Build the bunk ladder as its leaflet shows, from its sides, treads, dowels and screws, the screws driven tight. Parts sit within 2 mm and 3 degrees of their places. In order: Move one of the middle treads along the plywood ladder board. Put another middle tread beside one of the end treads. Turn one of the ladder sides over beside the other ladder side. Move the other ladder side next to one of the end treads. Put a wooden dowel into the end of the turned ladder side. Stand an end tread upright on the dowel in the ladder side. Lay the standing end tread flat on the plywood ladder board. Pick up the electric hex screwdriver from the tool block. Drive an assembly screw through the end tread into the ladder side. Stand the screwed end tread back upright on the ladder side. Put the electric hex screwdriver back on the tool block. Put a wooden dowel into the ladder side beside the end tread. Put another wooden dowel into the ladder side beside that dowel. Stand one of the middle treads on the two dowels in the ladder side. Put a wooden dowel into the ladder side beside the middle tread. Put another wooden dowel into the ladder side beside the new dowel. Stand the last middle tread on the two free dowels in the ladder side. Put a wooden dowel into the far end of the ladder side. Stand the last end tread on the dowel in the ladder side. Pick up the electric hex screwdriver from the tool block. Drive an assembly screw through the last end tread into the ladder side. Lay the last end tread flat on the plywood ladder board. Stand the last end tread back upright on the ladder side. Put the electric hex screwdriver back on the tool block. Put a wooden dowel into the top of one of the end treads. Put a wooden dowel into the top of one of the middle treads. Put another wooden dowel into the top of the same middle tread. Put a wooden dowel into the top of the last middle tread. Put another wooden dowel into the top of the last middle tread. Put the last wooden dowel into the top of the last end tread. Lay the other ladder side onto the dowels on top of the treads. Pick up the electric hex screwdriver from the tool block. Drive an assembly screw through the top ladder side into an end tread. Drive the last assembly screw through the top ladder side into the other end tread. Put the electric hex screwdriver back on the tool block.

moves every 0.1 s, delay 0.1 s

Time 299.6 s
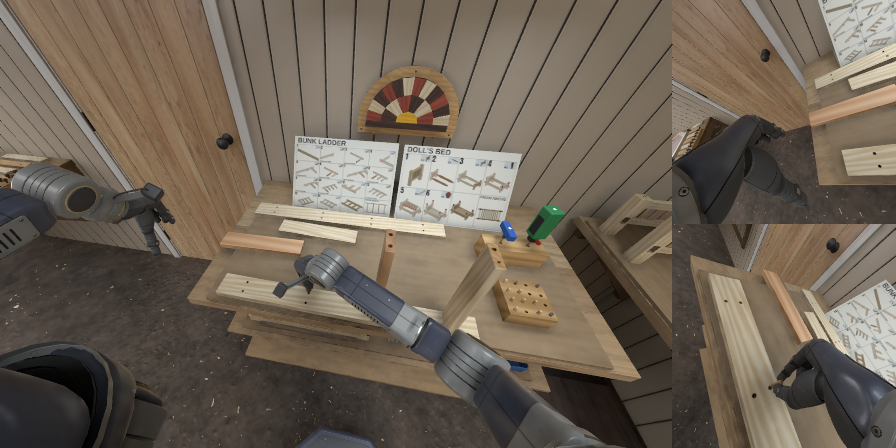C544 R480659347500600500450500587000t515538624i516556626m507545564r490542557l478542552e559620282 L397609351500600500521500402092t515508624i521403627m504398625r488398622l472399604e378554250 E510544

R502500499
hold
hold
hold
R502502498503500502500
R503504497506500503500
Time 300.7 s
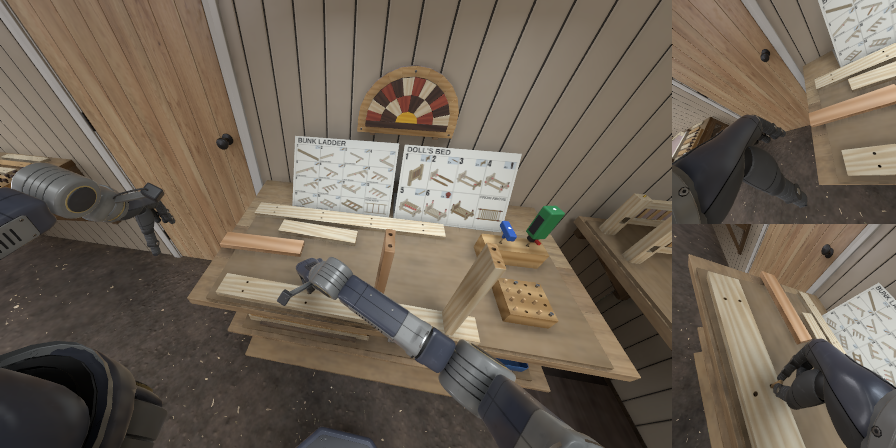C544 R481662347498600505450495586000t515538624i516556626m507545564r490542557l478542552e561622278 L397609351500600500521500402092t515508624i521403627m504398625r488398622l472399604e378554250 E510544

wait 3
Rt501506498i501494498
Rt500502499i500498499
Rt500499500i500501500
Rt500498500i500502500
Rt500497500i500503500
Rt500496500i499504500
Rt500495500i499506500m500501503r500500503l500500502
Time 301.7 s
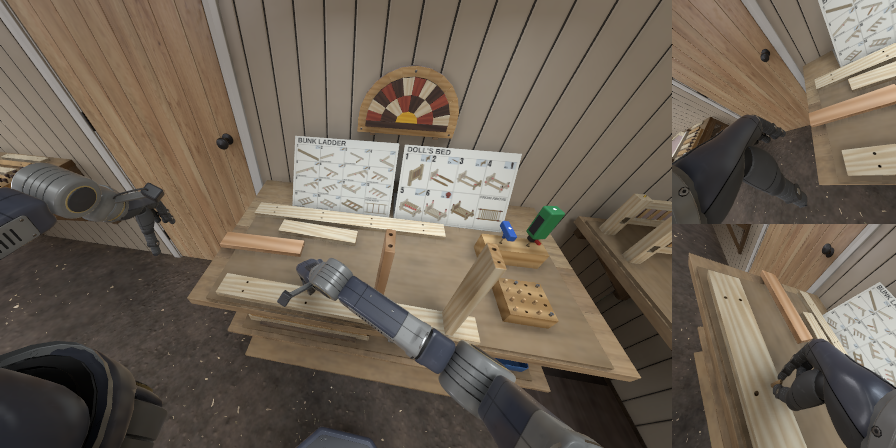C544 R481662347498600505450495586002t516535624i516559626m507545564r490542557l478542552e561623278 L397609351500600500521500402092t515508624i521403627m504398625r488398622l472399604e378554250 E510544

Ri499504500m500501504r500500504l501498505
Rm500500505r500499503l500499503
Rm500497505r500497504l500499502
Rm500498505r500498504l501499503
Rr500499505
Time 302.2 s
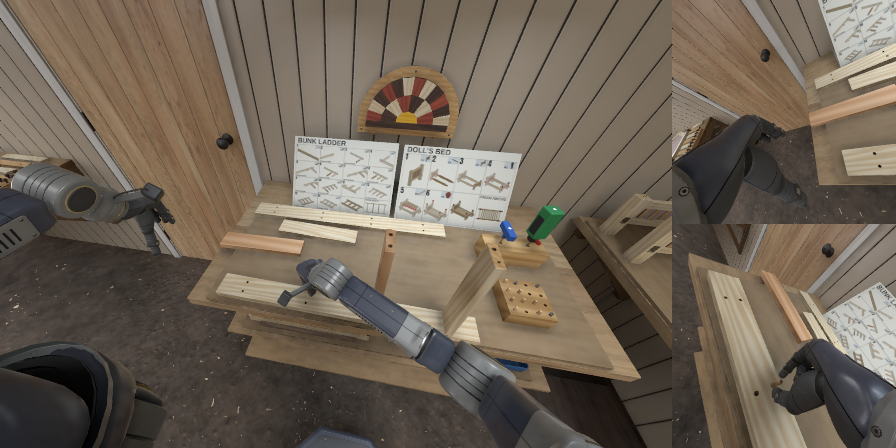C544 R481662347498600505450495586008t516531624i515563626m507543570r490540562l478540556e561623278 L397609351500600500521500402092t515508624i521403627m504398625r488398622l472399604e378554250 E510544

Rr500500502l501499503
Rm499501502r500500502l500500502
hold
R501497499
R501493499
R501491500498500499500
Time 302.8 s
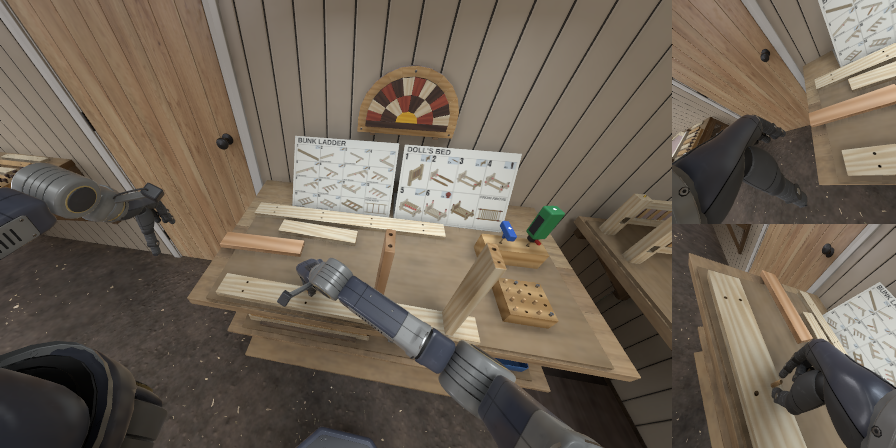C544 R481662347498600505450495586008t516531624i515563626m506544574r490540566l479539560e561622279 L397609351500600500521500402092t515508624i521403627m504398625r488398622l472399604e378554250 E510544

R500492500495500498500
R498495503
R496498506e496491510
R495498507
R496499506
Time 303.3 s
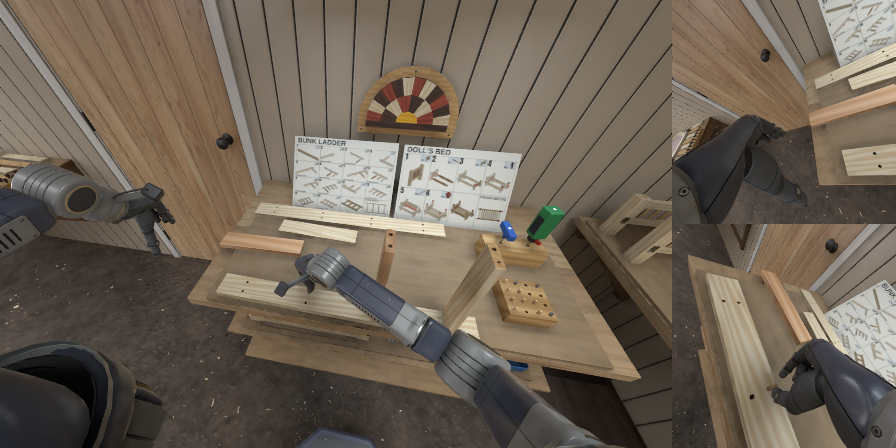C544 R480659349500600500450500587008t516531624i515563626m506544574r490540566l479539560e559618284 L397609351500600500521500402092t515508624i521403627m504398625r488398622l472399604e378554250 E510544

R499503504
R500507501
R501510499t499500500
R501512498
R501515499
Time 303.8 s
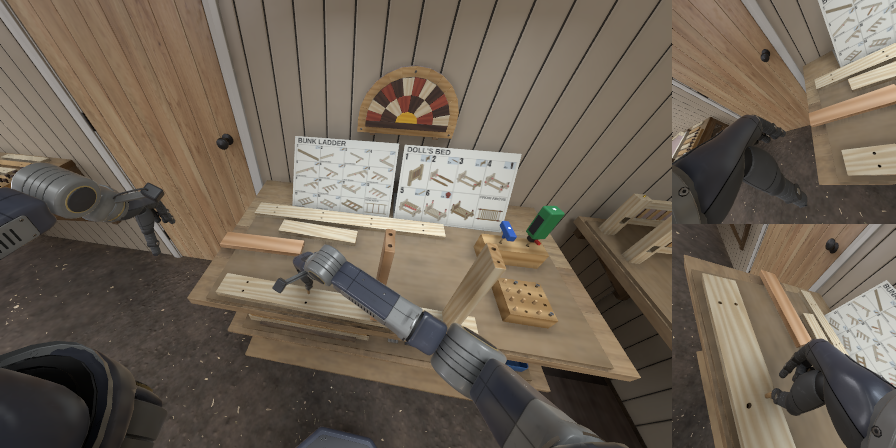C544 R478661351499600501450499587009t515529624i515563626m506544574r490540566l479539560e557618284 L397609351500600500521500402092t515508624i521403627m504398625r488398622l472399604e378554251 E510544

R502517499t500501500
hold
R503514499t501503500
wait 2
R502509499t502503501
R502503499
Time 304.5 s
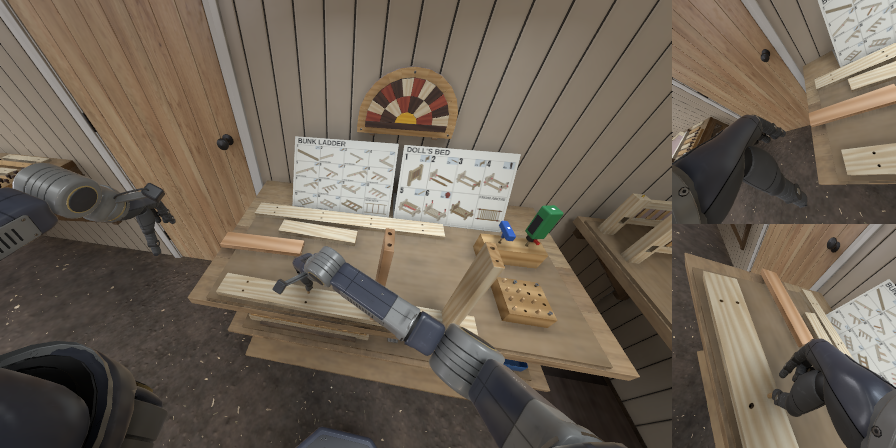C544 R478662351500600500450500587009t514529624i515563626m506544574r490540566l479539560e557618285 L397609352500600500521500402092t515508624i521403627m504398625r488398622l472399604e378554251 E510544

R502493499501501501500t502503501
R502481499502503502500t502503500
R502470497505506504500
R503467495507508506500t499499500
R504467495508510508500t499498500
